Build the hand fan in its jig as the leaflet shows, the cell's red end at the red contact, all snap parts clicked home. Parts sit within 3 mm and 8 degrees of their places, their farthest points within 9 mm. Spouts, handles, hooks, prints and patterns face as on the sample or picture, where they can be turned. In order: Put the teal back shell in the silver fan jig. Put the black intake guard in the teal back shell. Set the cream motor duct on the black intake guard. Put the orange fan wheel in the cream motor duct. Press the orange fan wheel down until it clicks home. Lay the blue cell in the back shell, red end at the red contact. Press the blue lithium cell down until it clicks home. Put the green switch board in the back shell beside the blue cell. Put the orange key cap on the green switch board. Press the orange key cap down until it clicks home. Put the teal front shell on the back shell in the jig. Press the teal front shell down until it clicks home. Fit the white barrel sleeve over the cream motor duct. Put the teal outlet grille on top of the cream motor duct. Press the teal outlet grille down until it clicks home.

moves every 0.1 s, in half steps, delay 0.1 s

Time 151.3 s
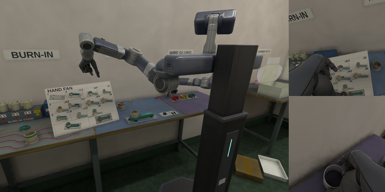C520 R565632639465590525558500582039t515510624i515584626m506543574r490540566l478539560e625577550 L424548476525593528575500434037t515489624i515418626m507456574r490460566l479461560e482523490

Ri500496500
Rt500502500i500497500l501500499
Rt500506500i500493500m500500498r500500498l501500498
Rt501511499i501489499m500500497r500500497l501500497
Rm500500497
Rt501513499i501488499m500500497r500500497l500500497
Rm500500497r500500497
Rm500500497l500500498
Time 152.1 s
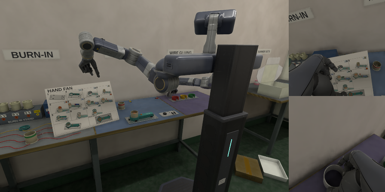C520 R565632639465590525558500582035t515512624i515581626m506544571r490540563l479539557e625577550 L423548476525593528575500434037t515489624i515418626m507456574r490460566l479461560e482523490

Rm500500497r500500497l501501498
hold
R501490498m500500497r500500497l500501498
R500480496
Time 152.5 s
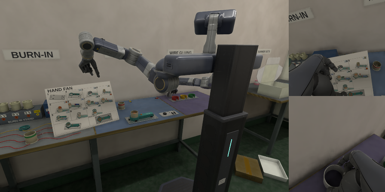C520 R565631639465591525558500582035t515512625i515581626m506544567r491540559l479540554e625577550 L423548476525593528575500434037t515489624i515418626m507456574r490460566l479461560e482523490

R491474484499498502500m500500497r499501498l500500498
R478474468499496502500
R462476447498492499500
R448478429498488499500m500501499r500501499l500501499e504496501
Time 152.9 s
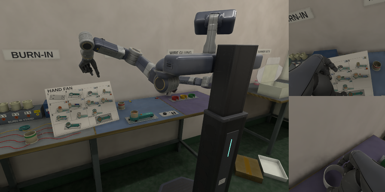C520 R561626634464590524556500583035t515512625i515581626m506544564r490541557l479541552e627577551 L424548476525593528575500434037t515489624i515418626m507456574r490460566l479461560e482523490

R442480421498486499500
R443482419498484499500
R442486416497482501500r500501499
R444486417497482501500e487504500
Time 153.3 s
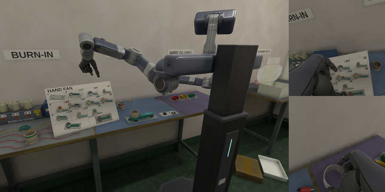C520 R549622617463591519546501589036t515512625i515581626m506545563r490542556l478542551e628577550 L423548476525593528575500434037t515489624i515418626m507456574r490460566l479461560e482523490

R444486415498484499500e485498501
R444486415498484499500e478498502
R444488415498482499500e474502501
R444486417498482499500e470502500
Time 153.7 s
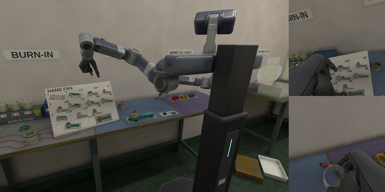C520 R535619596461591512533502594036t515512625i515581626m506545563r490542556l478542551e623578550 L423549476525593528575500434037t515489624i515418626m507456574r490460566l479461560e482523490

R444486417498484499500e466498500
R444486415500484500500e461496500
R444486415500482500500e460498498
R444486417497482501500e455496496
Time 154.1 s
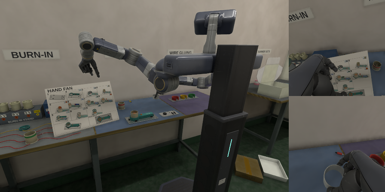C520 R523617579460591507522502597036t515512625i515581626m506545563r490542556l478542551e617578550 L423549476525593528575500434037t515489624i515418626m507456574r490460566l479461560e482523490

R446486418497484501500e451494494
R446486416500484500500e447494493
R446486416500484500500e444494490
R444484417500482500500e441492486
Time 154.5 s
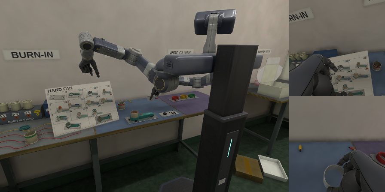C520 R509614558460591501508503600036t515512625i515581626m506545563r490542556l478542551e604576548 L423549476525593528575500434037t515489624i515418626m507456574r490460566l479461560e482523490

R444484417500482500500e440490484
R446486416500484500500e439490481
R446488416500484500500e438490477
R446488416500484500500e438488472
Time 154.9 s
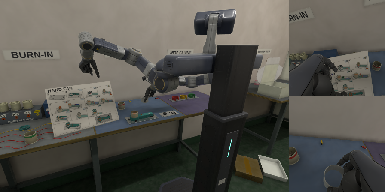C520 R497611539460592496495503600036t515512625i515581626m506545563r490542556l478542551e590574544 L423549476525593528575500434037t515489624i515418626m507456574r490460566l479461560e482523490

R450490413501486498500e434490465
R452492411501488498500e434490460
R455496408503488497500e434490454
R460500408504490495500e434488448
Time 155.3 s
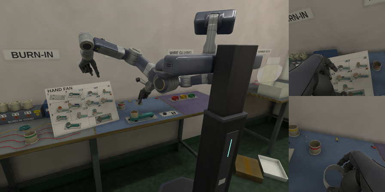C520 R487609522462592493487502599036t515512625i515581626m506545563r490542556l478542551e579572538 L423549476525593528575500434037t515489624i515418626m507456574r490460566l479461560e482523490

R467506413503494493500e439488445
R474508422503498493500
R482506440504500495500
R491504460503500497500
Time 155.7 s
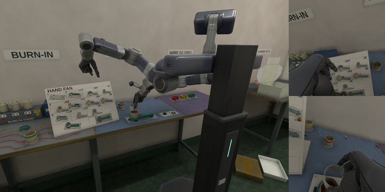C520 R480611504468594494483500599036t515512625i515581626m506545563r490542556l478542551e566570526 L423549476525593528575500434037t515489624i515418626m507456574r490460566l479461560e482523490

R498502482
hold
hold
R503498499
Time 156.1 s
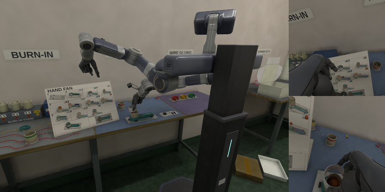C520 R479612500469595495483499599036t515512625i515581626m506545563r490542556l478542551e563569521 L423548476525593528575500434037t515489624i515418626m507456574r490460566l479461560e482523491

hold
R504504500498500499500
R506510500496500499500
R506512500
R504512500
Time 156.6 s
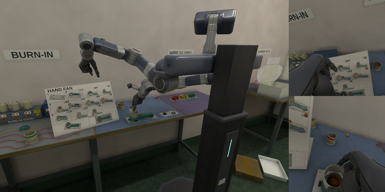C520 R479613500470595494483501599036t515512625i515581626m506545563r490542556l478542551e563570522 L423549476525593528575500434037t515489624i515418626m507456574r490460566l479461560e482523490

R504508500
R506502500
R508498501
R510500502499500502500
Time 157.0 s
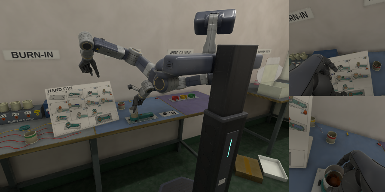C520 R480615500469595494483501599036t515512625i515581626m506545563r490542556l478542551e564571522 L423549476525593528575500434037t515489624i515418626m507456574r490460566l479461560e482523490

R508502501499500508500
R509502499499500515500
R509502499497500518500
R507504498496500516500e520514516
